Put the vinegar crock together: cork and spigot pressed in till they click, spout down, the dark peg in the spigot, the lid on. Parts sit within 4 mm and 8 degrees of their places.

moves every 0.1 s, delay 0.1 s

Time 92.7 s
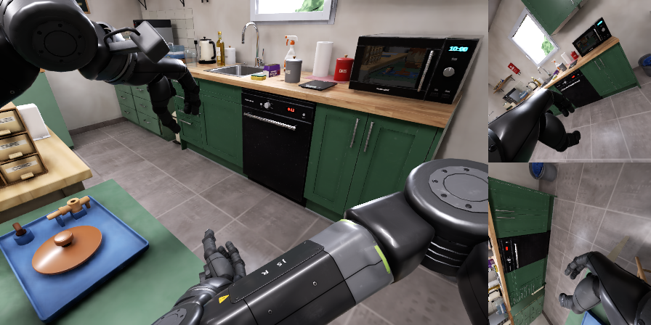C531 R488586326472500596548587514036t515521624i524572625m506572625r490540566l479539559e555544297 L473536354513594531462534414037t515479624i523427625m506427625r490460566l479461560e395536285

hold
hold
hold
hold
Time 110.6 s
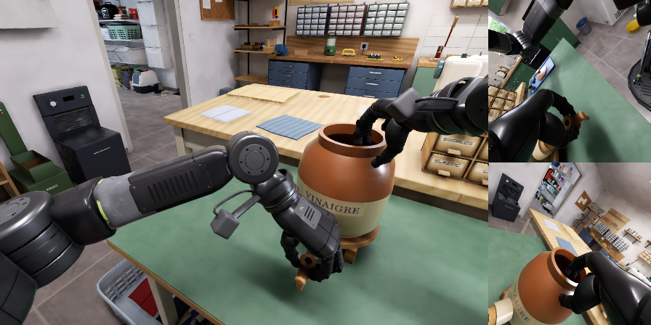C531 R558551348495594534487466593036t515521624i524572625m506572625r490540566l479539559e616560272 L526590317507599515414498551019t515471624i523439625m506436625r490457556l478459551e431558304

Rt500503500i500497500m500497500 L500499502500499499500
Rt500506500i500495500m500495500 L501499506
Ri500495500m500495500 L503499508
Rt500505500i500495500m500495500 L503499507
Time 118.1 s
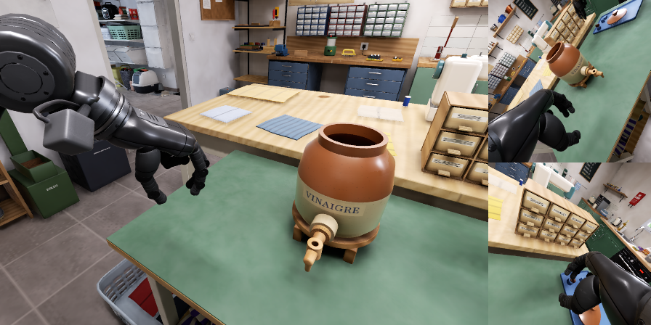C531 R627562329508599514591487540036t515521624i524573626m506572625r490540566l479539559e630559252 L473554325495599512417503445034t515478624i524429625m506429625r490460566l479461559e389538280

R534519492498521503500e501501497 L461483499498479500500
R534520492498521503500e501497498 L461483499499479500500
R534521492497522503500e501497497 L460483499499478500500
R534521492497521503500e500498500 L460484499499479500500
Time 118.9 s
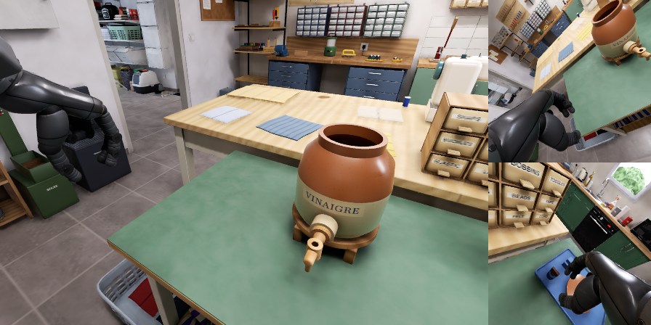C531 R654579323504600504599497486036t515521624i524573626m506572625r490540566l479539559e630559251 L443543326492600505459501409034t515478624i524429625m506429625r490460566l479461559e379535267

R532523493498520502500 L464484499499481500500
R527519494498517502500 L470487500499484500500
R520515496498513501500 L477490500500487500500
R513509497499509501500 L484494499500492500500
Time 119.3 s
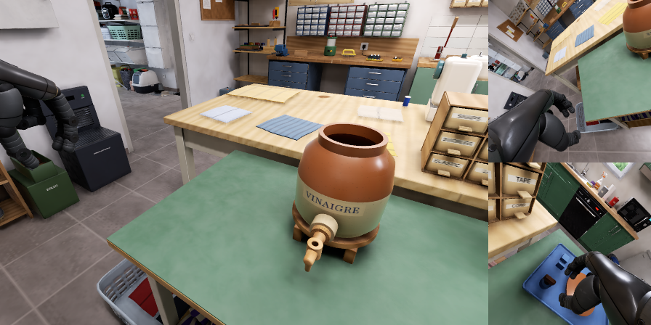C531 R665588321500600500593500462036t515521624i524573626m506572625r490540566l479539559e629560254 L431537326492600502481500402034t515478624i524429625m506429625r490460566l479461559e377533263

L492496498500496500500
hold
hold
hold
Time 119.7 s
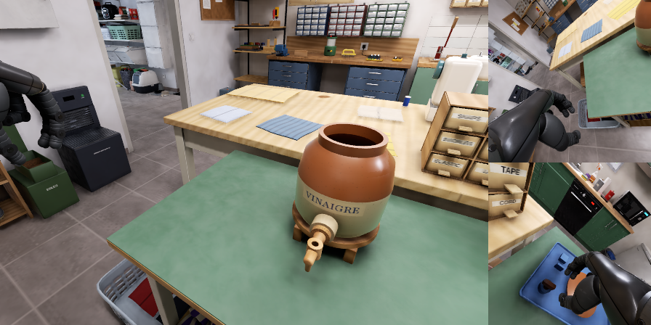C531 R667590321500600500590500457036t515521624i524573626m506572625r490540566l479539559e627561257 L428536325492600501487500401034t515478624i524429625m506429625r490460566l479461559e377533262

hold
hold
R500498499 L499500499
hold
L499500499
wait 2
R501507503
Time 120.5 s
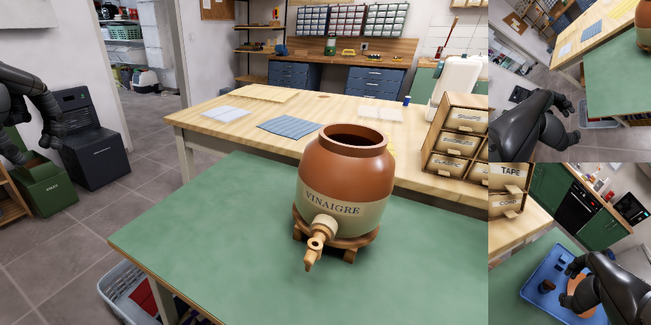C531 R668590321500600500590500457036t515521624i524573626m506572625r490540566l479539559e627561256 L428536326492600501486500401034t515478624i524429625m506429625r490460566l479461559e377533262

R503515507
R504521509
R505521509
R503519506
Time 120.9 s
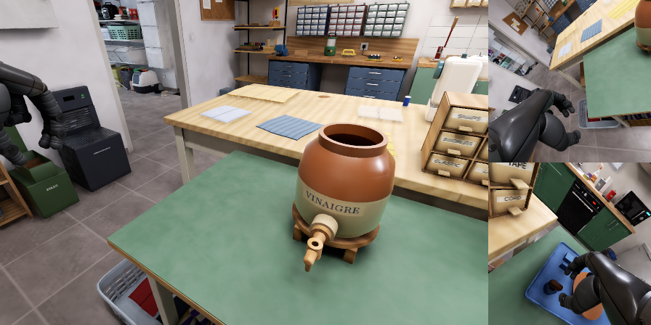C531 R669596323500600500590500457036t515521624i524573626m506572625r490540566l479539559e626562259 L428536326492600501486500401034t515478624i524429625m506429625r490460566l479461559e377533262

R502516503 L500499499
R500513500
R500512499
R499507500
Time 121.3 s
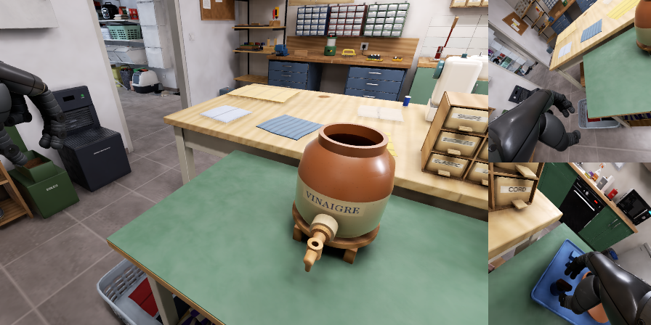C531 R670602325500600500590500457036t515521624i524573626m506572625r490540566l479539559e625565260 L428536326492600501486500401034t515478624i524429625m506429625r490460566l479461559e377533262

R500503499
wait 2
R499498499
hold
R499498500
hold
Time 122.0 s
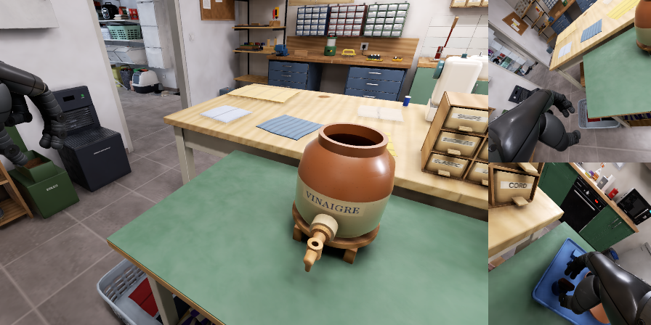C531 R670604325500600500590500457036t515521624i524573626m506572625r490540566l479539559e625566260 L428536326492600501486500401034t515478624i524429625m506429625r490460566l479461559e377533262

hold
hold
Rt500505500i500493500m500495500
hold
Ri500493499m500495500
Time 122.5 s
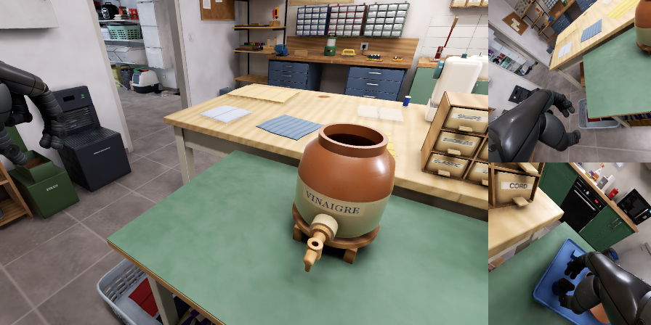C531 R670604325500600500590500457035t515522624i524572626m506572625r490540566l479539559e625566260 L428536326492600501486500401034t515478624i524429625m506429625r490460566l479461559e377533262

Rt500504500i500493499m500495500
Rt500503500i500494500m500495500
Rt500504500m500495500
Rt500504500i500495500m500495500
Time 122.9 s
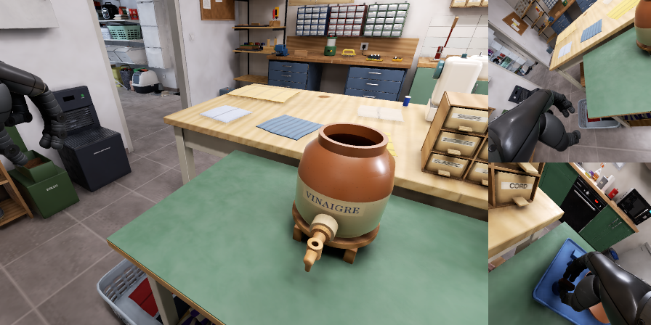C531 R670604325500600500590500457021t515528624i524562625m506565625r490540566l479539559e625566260 L428536326492600501486500401034t515478624i524429625m506429625r490460566l479461559e377533262

Rt500504500i500494500m500495500
Rt500504500i500494500m500495500
Rt500504500i500494500m500495500
Rt499500500i500498500m500499500
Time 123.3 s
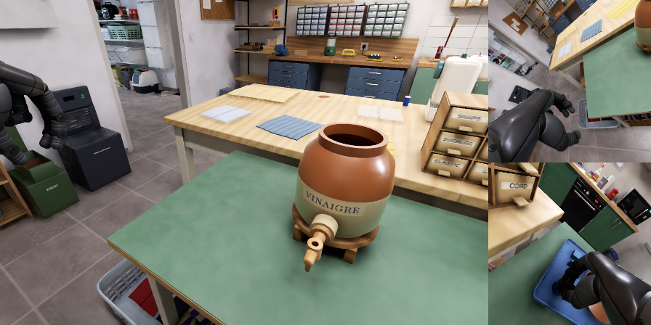C531 R670604325500600500590500457011t515532624i524556626m506559626r490540566l479539559e625566260 L428536326492600501486500401034t515478624i524429625m506429625r490460566l479461559e377533262

Rt500507498i499495498m500497498r500500499l500500499
Rt501515495i498492496m500493496r500500497l501500497
Rt502521492i497490495m499491495
R499498499r500500497
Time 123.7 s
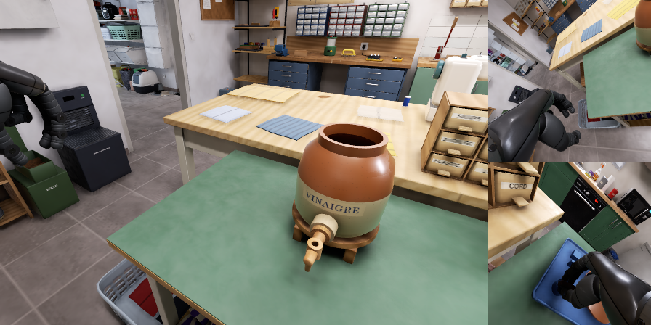C531 R670604325500600500590500457008t515533624i524555626m506558625r490540565l479539558e625566260 L428536326492600501486500401034t515478624i524429625m506429625r490460566l479461559e377533262

Ri497489496m499490496r500500497l501501497
R499495499t502518494
R499492499r500500497
R499485499r500500497l500500498
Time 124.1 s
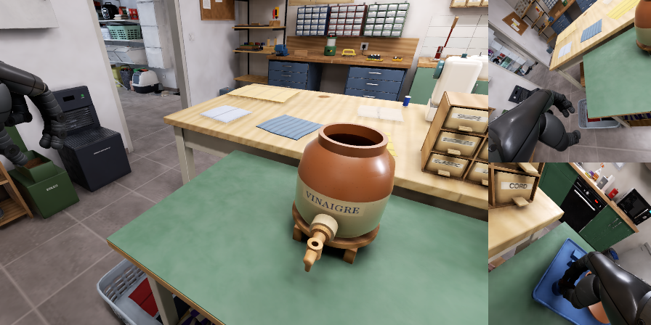C531 R670604325500600500590500457007t515534624i524555626m506557625r490540561l479540555e625565260 L428536326492600501486500401034t515478624i524429625m506429625r490460566l479461559e377533262

R499479499500499500500
R496469499500496499500
R492460499500491500500t503519493m500491496r499501498l500501498
R480459499500486500500e507486488
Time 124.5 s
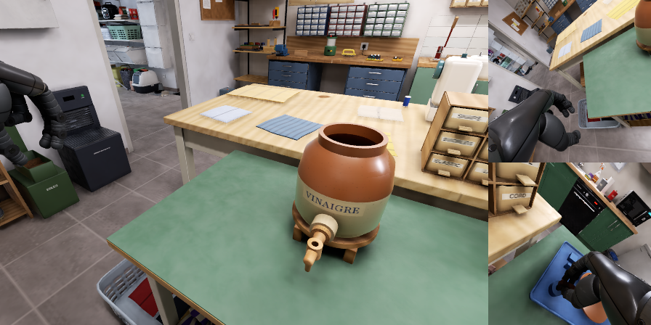C531 R670597325500600500591500459007t515534624i524555626m506557625r491540558l479540553e625563260 L428536326492600501486500401034t515478624i524429625m506429625r490460566l479461559e377533262

R462468499500482500500
R447479500500481500500
R439487501500481500500r500502499l500501499e507494487
R438489501500482500500e505484491
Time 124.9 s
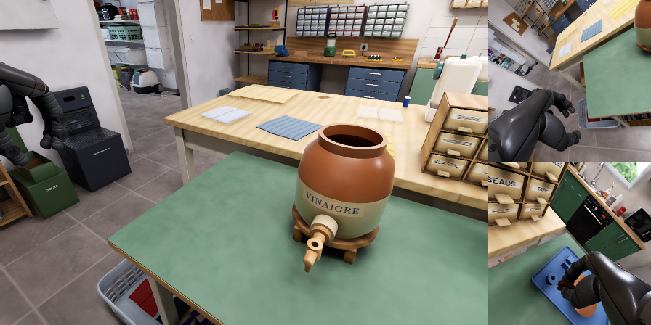C531 R657585326501600500598499479007t515534624i524555626m507557625r490540557l479541551e628560255 L428537326492600501486500401034t515478624i524429625m506429625r490460566l479461559e377533263

R437490500499483501500e503478493
R437490499499483501500e500479498
R436491500499483501500e497480503
R437491500500483501500e495483507
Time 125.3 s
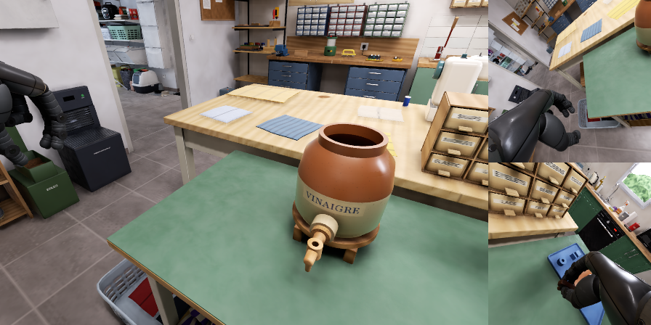C531 R634581326501600500600499502007t515534624i524555626m507557625r490542556l478542551e630553252 L428536326492600501486500401034t515478624i524429625m506429625r490460566l479461559e377533262

R436490501500482501500e493482510
R437490500500482501500e491484513
R437489501499482501500e488483517
R437490500499483501500e486479518
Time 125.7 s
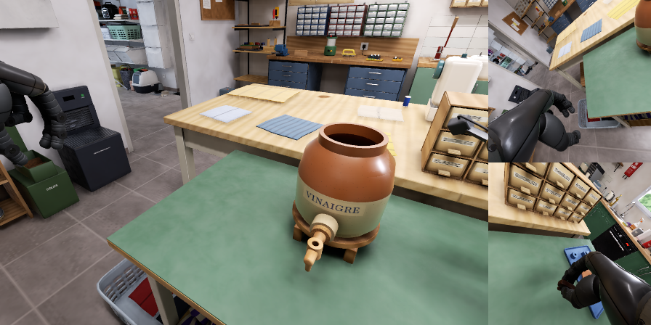C531 R611578326501600500597499525007t515534624i524555626m507557625r490542556l478542551e628547255 L428536326492600501486500401034t515478624i524429625m506429625r490460566l479461559e377533262

R437490500499483501500e482472518 Le500500500
R437490500500483500500e479464516
R437489500500482501500e475460515
R438489500500482501500e473461514
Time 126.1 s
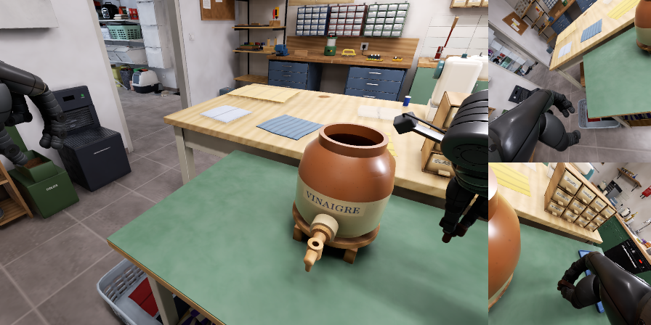C531 R587574327501600499589499546007t515534624i524555626m507557625r490542556l478542551e621537262 L428536326492600501486500401034t515478624i524429625m506429625r490460566l479461559e377533262

R438490500499482501500e471469517
R438490500500483500500e469478521
R438490500500483500500e470485522 L500499499
R438490500500483501500e467488523
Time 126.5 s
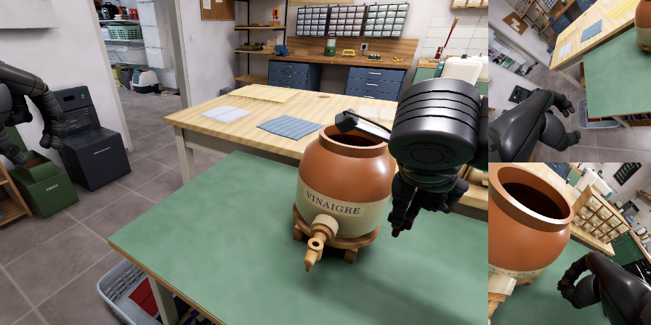C531 R564571327501600499576500565007t515534624i524555626m507557625r490542556l478542551e611525268 L428536326492600501486500401034t515478624i524429625m506429625r490460566l479461559e377533262

R440490500500483501500e467489521
R446495500500484501500e468492519
R456502499500486500500
R470511500500491501500
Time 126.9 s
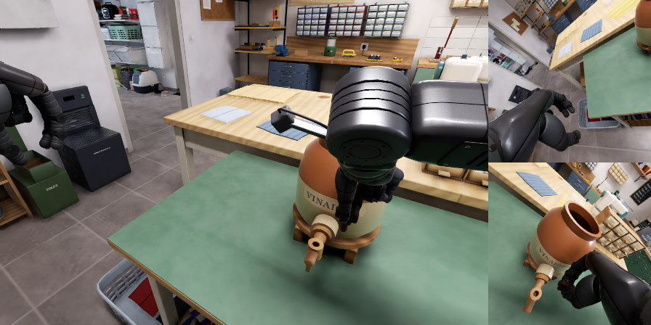C531 R541568327502600499560500580007t515534624i524555626m507557625r490542556l478542551e598520276 L428537326492600501486500401034t515478624i524429625m506429625r490460566l479461559e377533262

R485518499500495501500
R495517499
R500510499
hold
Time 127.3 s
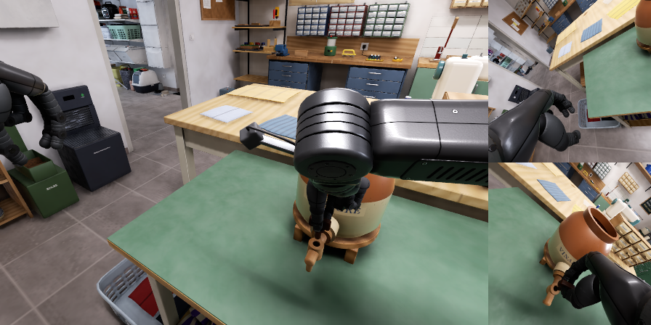C531 R533573327501600499553500585007t515534624i524555626m507557625r490542556l478542551e594522280 L428537326492600501486500401034t515478624i524429625m506429625r490460566l479461559e377533262

hold
hold
hold
hold
R502499499
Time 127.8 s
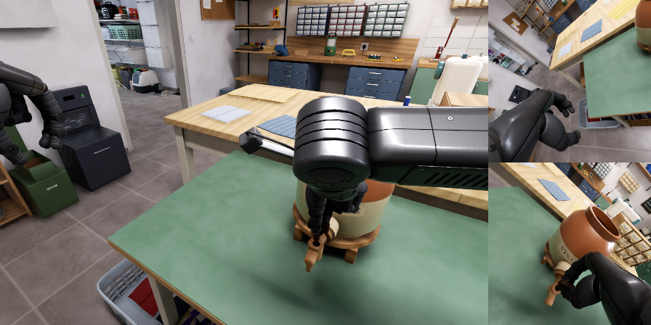C531 R532574327501600499553500585007t515534624i524555626m507557625r490542556l478542551e594522280 L428537326492600501486500401034t515478624i524429625m506429625r490460566l479461559e377533262

R503500499
hold
hold
hold
R502500499500504501500
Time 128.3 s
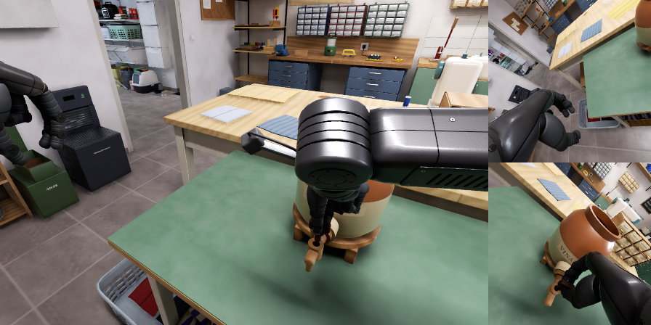C531 R533575328501600499553500585007t515534624i524555626m507557625r490542556l478542551e594523280 L428537326492600501486500401034t515478624i524429625m506429625r490460566l479461559e377533262

R503501499500507502500
R503502500499507502500i498489496m498490495r500501500
R502504500499505501500
R501506500500503501500
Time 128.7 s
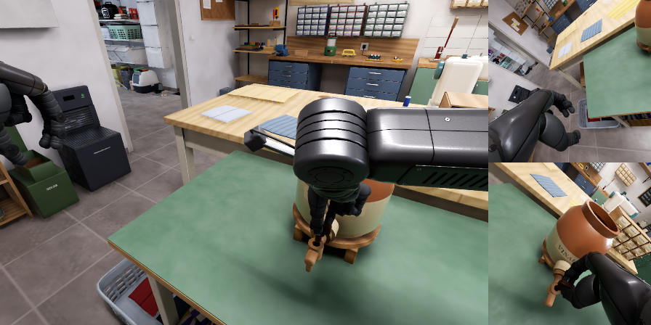C531 R534575328499600498559502581007t516534624i524555626m506557625r490543556l478542551e594523281 L428537326492600501486500401034t515478624i524429625m506429625r490460566l479461559e377533262

R501508499
R501509499
R501510499m500491496
R501511499e499503502
